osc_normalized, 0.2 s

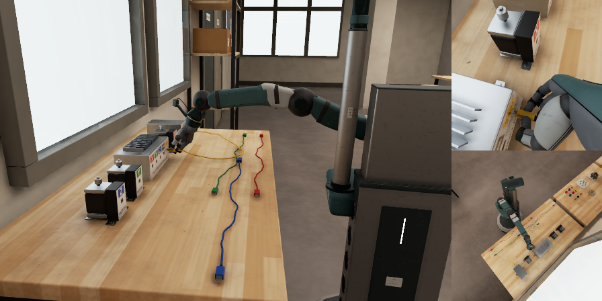R 76 789 36, -56 51 -66, 78 4 -63, 1, tips 16 35 106, 19 57 108, 6 45 63. Base. Camera -1153 328 439, 94 19 -29, 20 -98 1

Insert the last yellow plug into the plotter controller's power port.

[-0.010, 0.039, -0.001, 0.000, 0.000, 0.000, 0.99, 0.006, 0.007, 0.000, 0.000, 0.000, 0.000, 0.000, 0.000, 0.000, 0.000, 0.000, 0.000]
